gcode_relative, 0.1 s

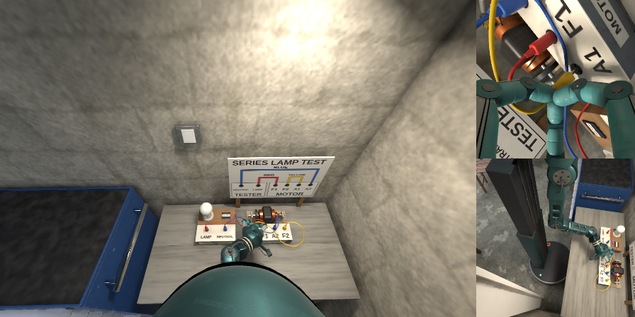R 457 -73 92, 70 -17 -69, -14 92 -37, 2, tips 0 -11 137, 5 3 134, -9 5 137. Base. Camera 109 1 955, 67 1 -74, 1 -100 0

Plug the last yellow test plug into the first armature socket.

G91 G1 X0.0 Y0.1 Z-1.3 A0.0 B0.0 C0.0 S0.0
